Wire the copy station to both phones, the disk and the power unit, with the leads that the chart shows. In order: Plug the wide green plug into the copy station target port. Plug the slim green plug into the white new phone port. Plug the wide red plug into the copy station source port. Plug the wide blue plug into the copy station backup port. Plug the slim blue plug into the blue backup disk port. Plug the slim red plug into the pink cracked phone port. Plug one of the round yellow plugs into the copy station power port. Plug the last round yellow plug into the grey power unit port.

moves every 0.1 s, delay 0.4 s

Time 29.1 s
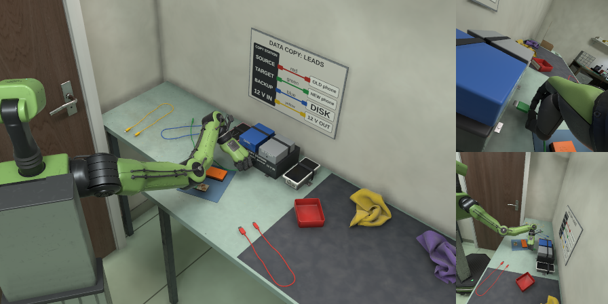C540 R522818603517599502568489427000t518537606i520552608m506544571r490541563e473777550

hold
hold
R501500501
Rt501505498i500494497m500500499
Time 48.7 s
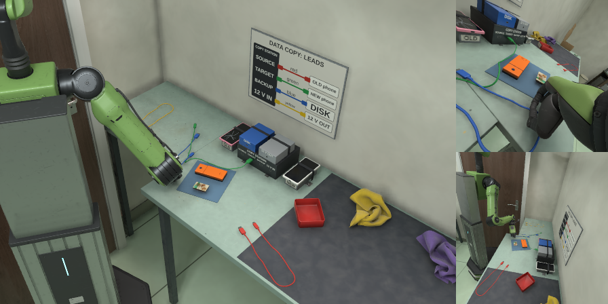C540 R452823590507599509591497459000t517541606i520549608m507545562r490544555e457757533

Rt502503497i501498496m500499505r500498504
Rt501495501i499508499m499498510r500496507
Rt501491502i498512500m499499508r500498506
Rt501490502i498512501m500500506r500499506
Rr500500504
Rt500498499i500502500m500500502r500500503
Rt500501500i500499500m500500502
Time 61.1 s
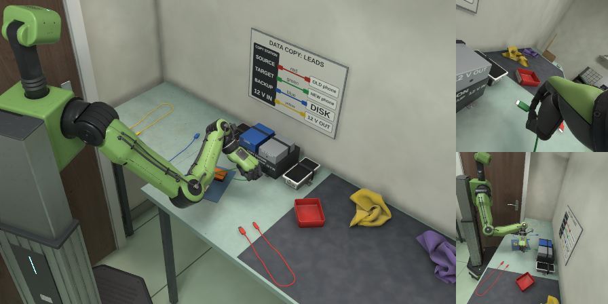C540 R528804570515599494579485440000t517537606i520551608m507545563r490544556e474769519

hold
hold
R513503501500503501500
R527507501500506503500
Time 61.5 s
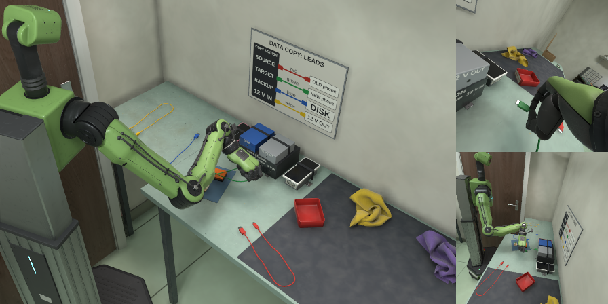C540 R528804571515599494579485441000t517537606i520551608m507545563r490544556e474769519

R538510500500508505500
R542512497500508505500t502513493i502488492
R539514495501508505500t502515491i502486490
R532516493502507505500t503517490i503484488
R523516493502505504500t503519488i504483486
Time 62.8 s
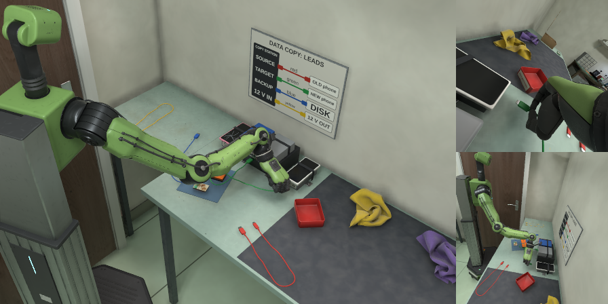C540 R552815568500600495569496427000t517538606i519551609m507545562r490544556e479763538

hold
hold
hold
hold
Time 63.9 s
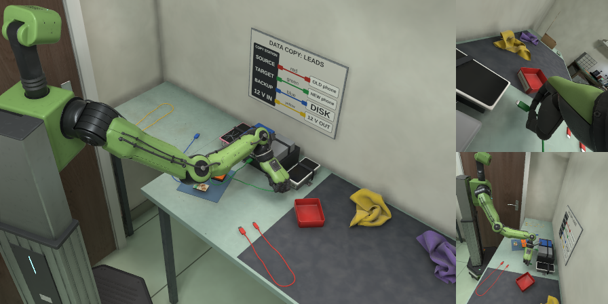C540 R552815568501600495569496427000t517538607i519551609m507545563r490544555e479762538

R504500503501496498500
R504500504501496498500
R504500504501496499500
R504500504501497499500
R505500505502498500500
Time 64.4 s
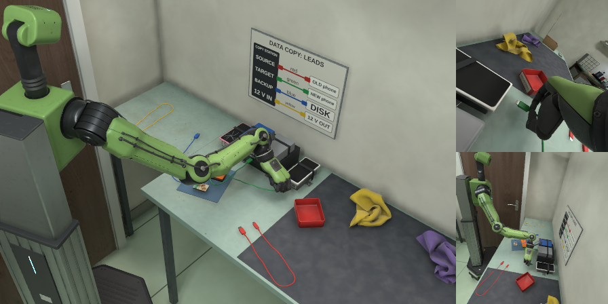C540 R554815569503600496571496430000t517538607i519551609m507545563r490544555e479763537

R504500505
R504500505502500501500
R504500504501500501500
R504500504501500502500
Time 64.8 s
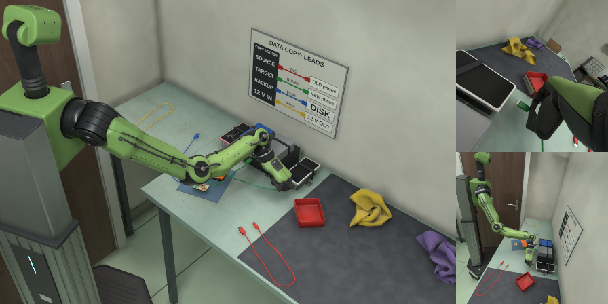C540 R556815570504600498574496433000t517538607i519551609m507545563r490544555e479762538

R504500504501500502500
R505500505502500501500
R504500504502500501500
R505499505i502488492r500500501
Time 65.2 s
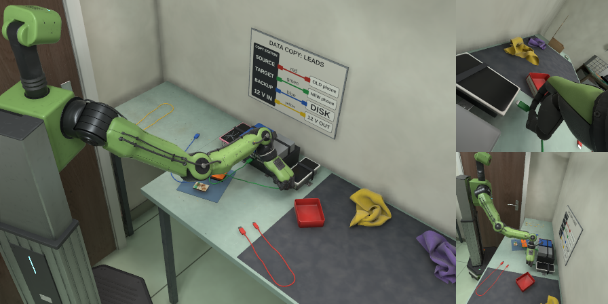C540 R557815572502600500574499433000t517538607i519551609m507545563r490544555e480761541

R505499507502499501500t503514492i503486490
R506500508502499501500t503516490i503484488
R506500508502499501500t505518488i504483486
R505500508t505520487i505481484
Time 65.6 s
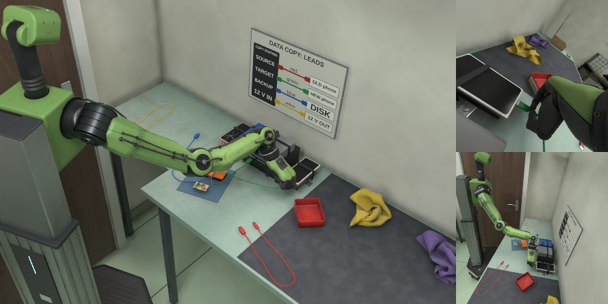C540 R558815573500600502574502433000t516538607i519552609m507545563r490544555e481759544

Rt506522485i505479482
R501502501500500500500
hold
hold
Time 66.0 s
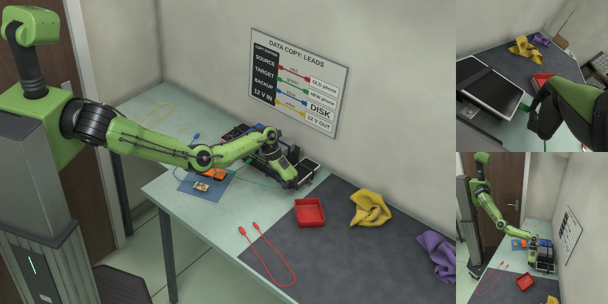C540 R560816574498600504575504434000t515538607i519552609m507545563r490544556e481757546

hold
R502500502
hold
R501501501500500500500
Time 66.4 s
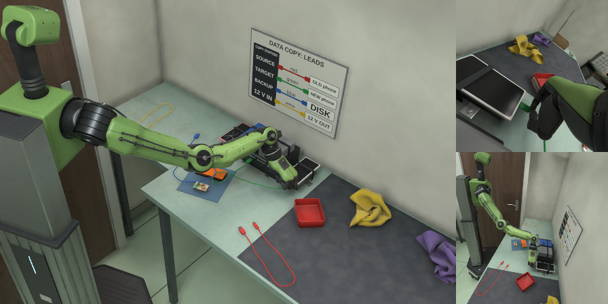C540 R559816574498600504575504433000t515538607i519552609m507545563r490544556e481757546

hold
hold
hold
hold
Rt505519487i504482485m500500501r500499500
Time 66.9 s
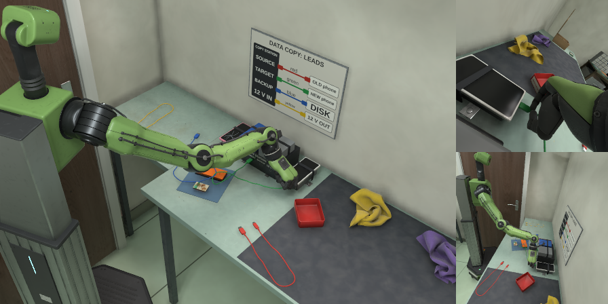C540 R559816574498600504574504433000t515538607i519552609m507545563r490544556e481757546

Rt504510494i502492492m500500502r500498504
Rt503498500i500505498m500499506r500497508
Rt503494500i499510499m500497509r500499507
Rt502493500i498511499m500498508r500499506
Rt502493500i498509500m499500506
Ri500503500r500499502
Rt503497501i500500501
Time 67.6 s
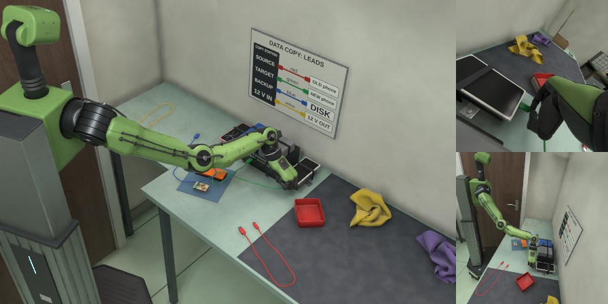C540 R559816574498600504574504433000t516537606i519554607m507544566r490541561e481758546

Ri500498501
Rt503500500
hold
Rt503501500
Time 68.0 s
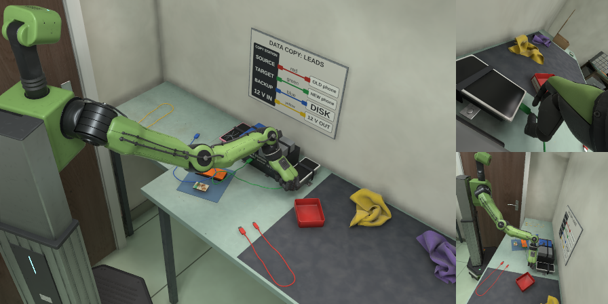C540 R560816574498600504575504433008t517530606i518564607m506543574r490540566e481757546

Rt502501500
R500495500499500500500t503499500i500502499
R499486498497500499500
R498479496496498497500
R497478495495494495500t500499500
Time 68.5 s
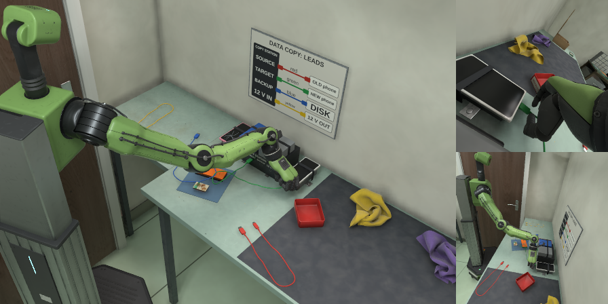C540 R560816574498600504575504433008t517530606i518562608m506543574r490540566e481757546

R497483496495491494500t498500500
R498490498496489493500
R499496499498491495500
hold
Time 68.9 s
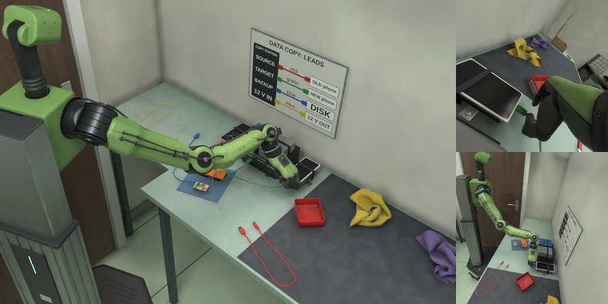C540 R559810573501600500576499435010t520529606i518564607m506543574r490540566e481759541

R500500501500499499500
hold
R499500500500500500500
hold
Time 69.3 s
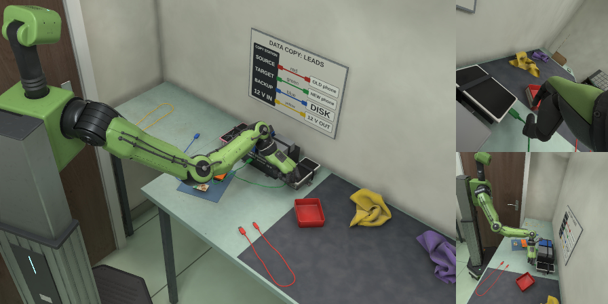C540 R559807572509599496583490446010t518529606i518564607m506543574r490540566e481761534

R500498500
R500493500e500493501
R500485500e500484500
R499477500e500478500
R499472500e501476500
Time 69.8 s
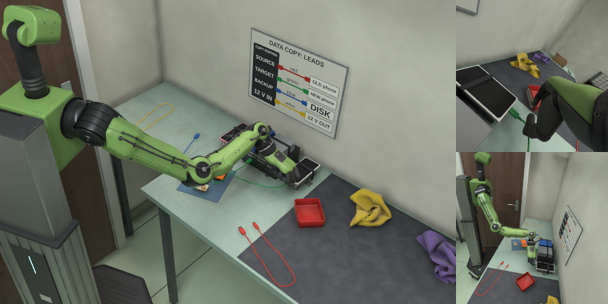C540 R559807572510599496584490446010t518529606i518564607m506543574r490540566e481761534

R500471500e501475500
R500474500e501476500
R500476499e500477500
R499476499e500477500
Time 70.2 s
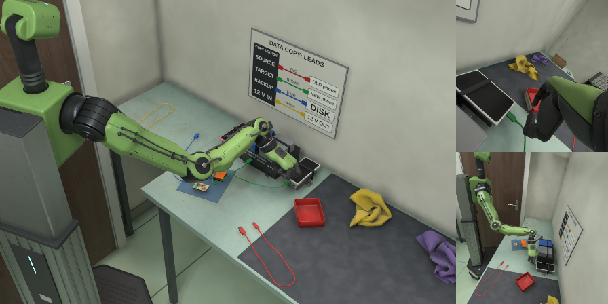C540 R559800572510599496584490446010t518529606i518564607m506543574r490540566e481753534

R499476499e500477500
R500476500e500477500
R500478500e500477501
R500484500e499480501
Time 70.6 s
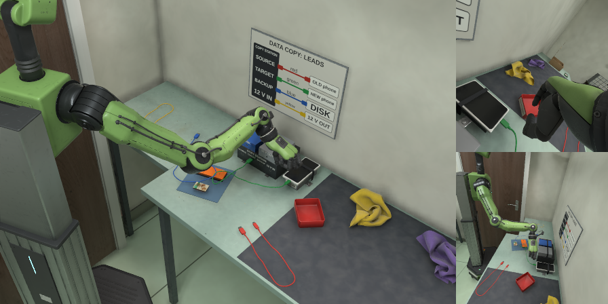C540 R559789572510599496583490446010t518529606i518564607m506543574r490540566e481743534

R499492500e499488500
hold
hold
hold
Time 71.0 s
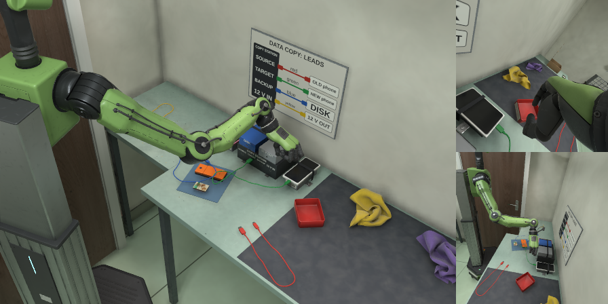C540 R559779572510599496583490446010t518529606i518564607m506543574r490540566e481733534

hold
R495510495498495497500
R488522489497490494500
R481533481497485493500
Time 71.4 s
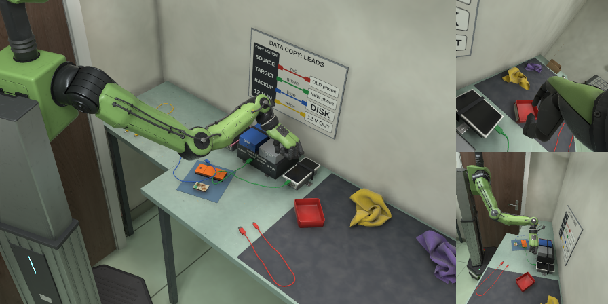C540 R559778572509599496584490446010t518529606i518564607m506543574r490540566e481732534

R477536477497482493500
R473538472498479494500
R472536469500478496500
R473533465502477498500
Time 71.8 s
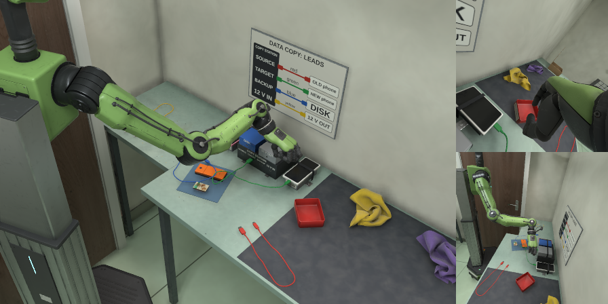C540 R556784569515599494588484454010t518529606i518564607m506543574r490540566e477736523

R475529463503477501500
R477526463502478505500
R479523464501478508500
R480521465501479511500
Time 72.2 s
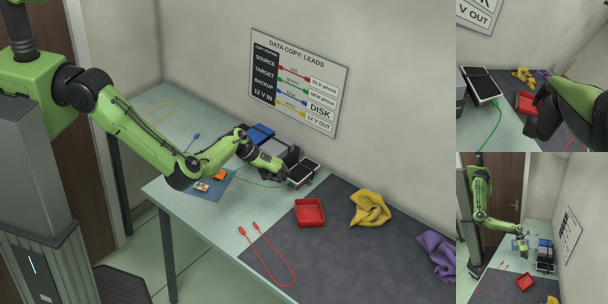C540 R546799557524597498595476482010t518529606i518564607m506543574r490540566e473733498

R481519466501480512500
R482518466500481512500
R482516466500481512500
R484513469500483510500
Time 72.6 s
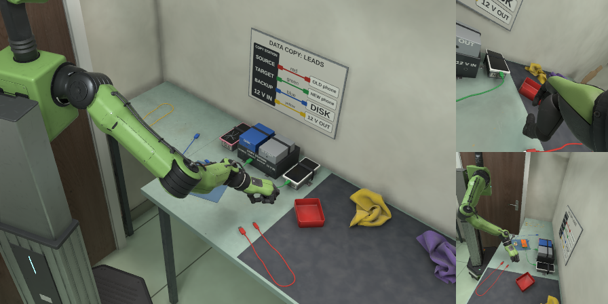C540 R537809543515599507598484513010t518529606i518564607m506543574r490540566e475718485

R485510472501485508500
R487507477501488506500
R489505483501491505500
R493502490501495503500
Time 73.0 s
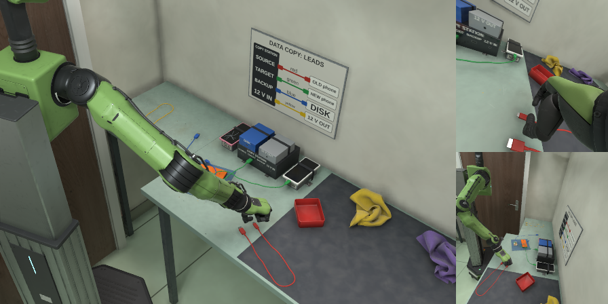C540 R529816529496599510592500539010t518529606i518564607m506543574r490540566e476712481

R498500497500498501500
hold
hold
hold
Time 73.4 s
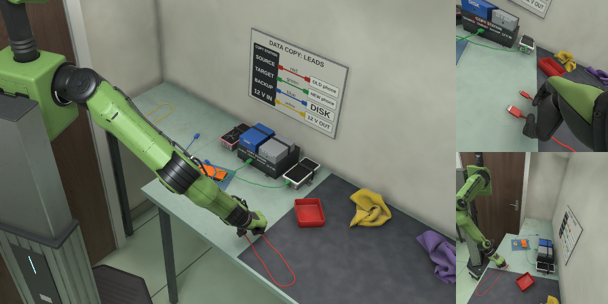C540 R524819520487599510584506553010t518529606i518564607m506543574r490540566e474711479

hold
hold
R499501501
R498503502
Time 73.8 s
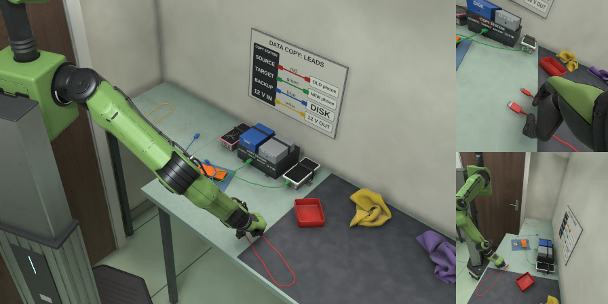C540 R524819520487599510584506554010t518529606i518564607m506543574r490540566e474711479

R497504503500501499500
R497504504501502499500
R497504503501502499500
R497505503500501499500
R497505503500501498500
R498504503500502499500
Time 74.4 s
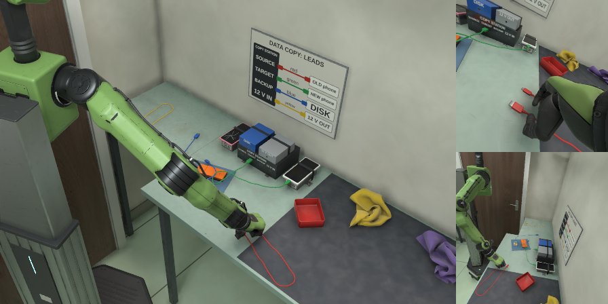C540 R523820521488599510585505553010t518529606i518564607m506543574r490540566e473713478

R499505502500502499500
R499505501501502499500
R500506500
R500506500500501499500
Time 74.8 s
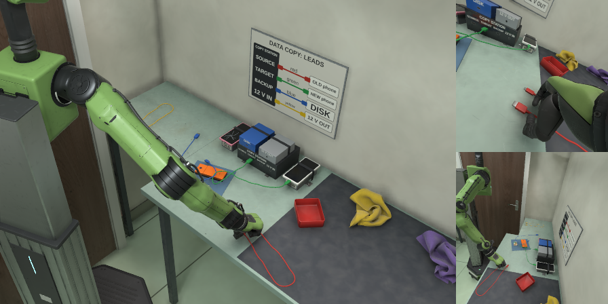C540 R522822522490599511586503551010t518529606i518564607m506543574r490540566e471716478

R500506500500501498500
R500506500500502499500
R500505500
R500500500500500500500
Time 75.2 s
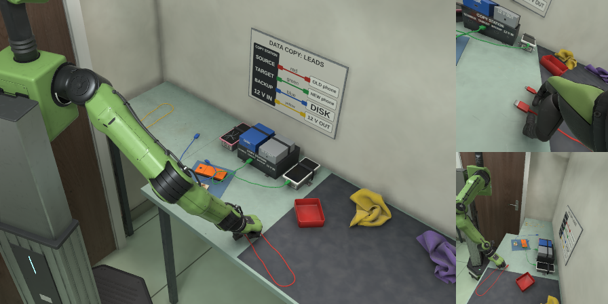C540 R522825522492599512587502549010t518529606i518564607m506543574r490540566e469719478

hold
Ri499500501
hold
R499500500t499500501
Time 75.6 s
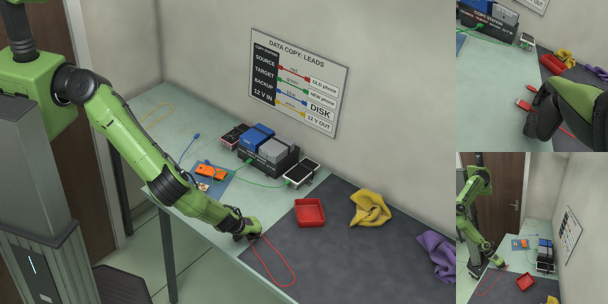C540 R522826522493599512588500548010t518529606i518565607m506543574r490540566e468721478

hold
Rt500503500i500497500
Rt500505500i501495500
hold
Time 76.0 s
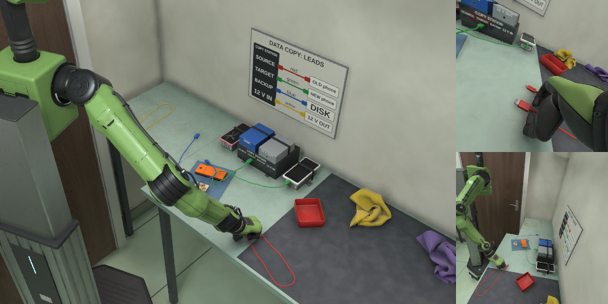C540 R522826522493599512588501548010t518529606i518564608m506543574r490540566e468721478

Ri501495500
Rt500502500i500495500
R500500500t500502500i500495500
Rt500502500i500495500
Rt500503500i501495500
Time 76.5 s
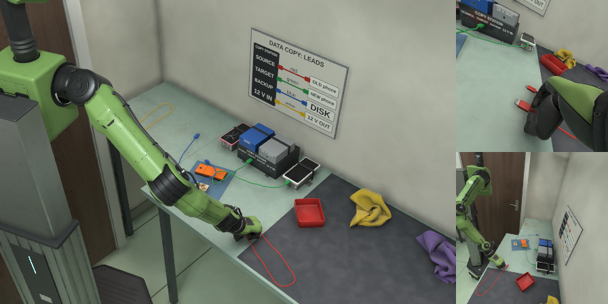C540 R522826522493599512588501548003t518533606i519560608m506543574r490540566e468721478

Rt500503500i501495500
Rt500503500
Rt500502499i500497499
Rt500505497i500495497m500500498r500500499
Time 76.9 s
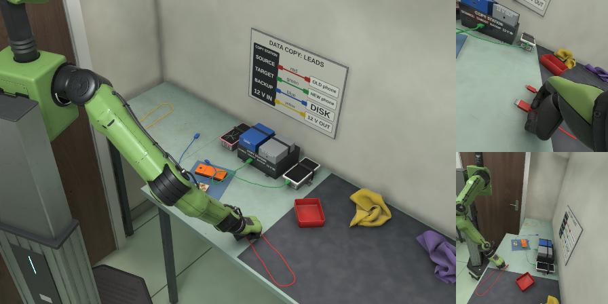C540 R522826523493599512588501548000t518536606i519554608m506543574r490540566e468721478

Rt500504498r500500498
hold
Ri501496498m500500499
hold
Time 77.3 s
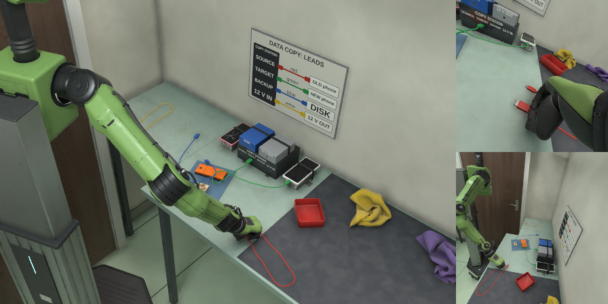C540 R522826522493599512588501548000t518537606i519552608m506543574r490540566e468721478

Rr500501499
R500499500
R503489502499501501500
R506478506497502503500
R510468517496506502500m500500499
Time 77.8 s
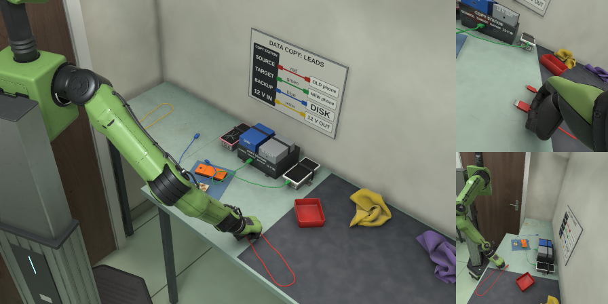C540 R522826522493599512588501548000t518537606i519552608m506543572r490540564e468721478

R513465528496510500500
R511465537498514497500
R506468538499516494500
R501473531501518491500
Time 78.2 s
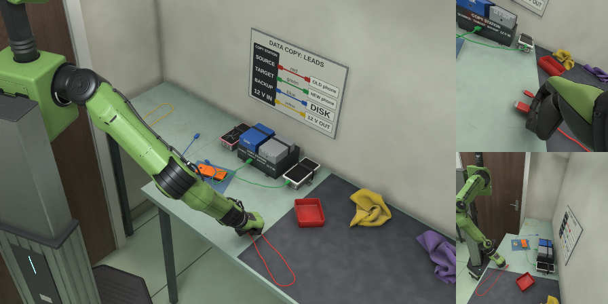C540 R524818525491599509589504545000t518537606i519552608m506543571r490541563e475711480

R498479521503519489500
R496484516503520487500
R495488515502520488500
R495488518501520490500
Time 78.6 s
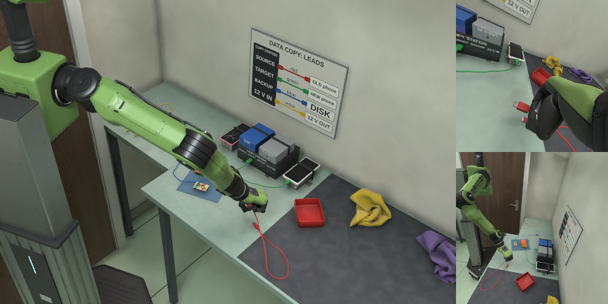C540 R528805540500600509597498524000t518537606i519552608m506543571r490541563e486698490

R497486521501521493500
R499484520500520495500
R500485515500517497500
R500490508500510498500
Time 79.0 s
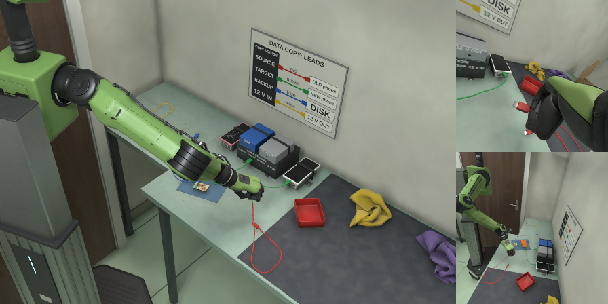C540 R526799546519598509598481495000t517537606i519552608m506543571r490541563e479712485

R500496502500504499500
R500499500
hold
hold
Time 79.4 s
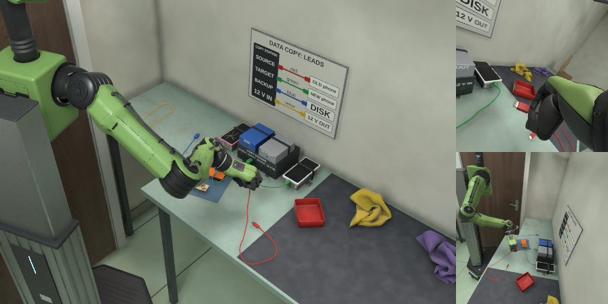C540 R526794553526597504593476473000t517537606i519552608m506543571r490541563e474726490

R500500500
B500500508
B500500523
B500500542
R499499503 B500500557
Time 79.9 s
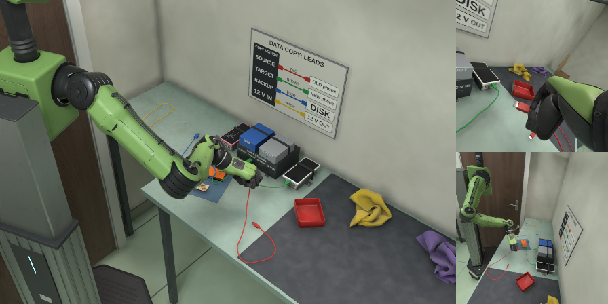C540 R526794553526596504593476472000t517537606i519552608m506543571r490541563e473726490

B500500566
R499500502 B500500570
B500500568
R500500500500500500500 B500500560
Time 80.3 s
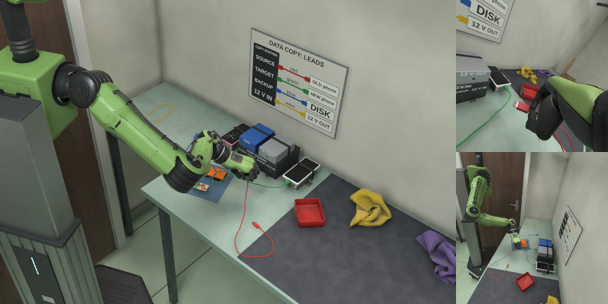C540 R523793569525596507595476482000t517537606i519552608m506543571r490541563e477726501

B500500547
R500500499 B500500530
R500500498 B500500513
R501500497
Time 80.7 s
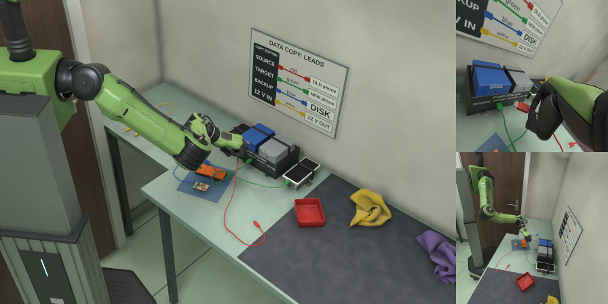C540 R512793598524597512597476500000t517537606i519552608m506543571r490541563e480727523

hold
hold
hold
R500500500500501500500
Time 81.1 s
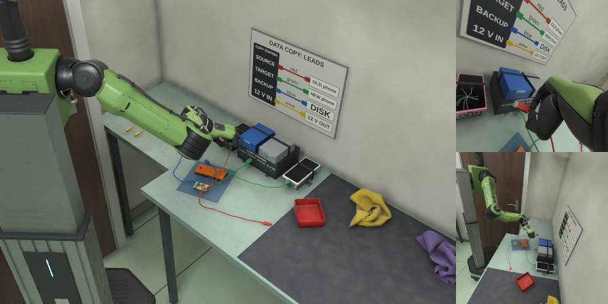C540 R508794606523596513597476506000t517537606i519552608m506543571r490541563e480726529

R503503500501506501500
R505508499502513502500
R508513501502520503500
R509516503502523504500
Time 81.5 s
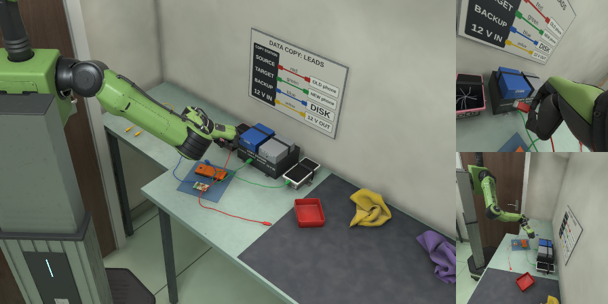C540 R509794606523596513597476505000t517537606i519552608m506543571r490541563e480726529

R508517505502525504500
R507516505502526504500
R504516504502526504500
R500517502502525504500
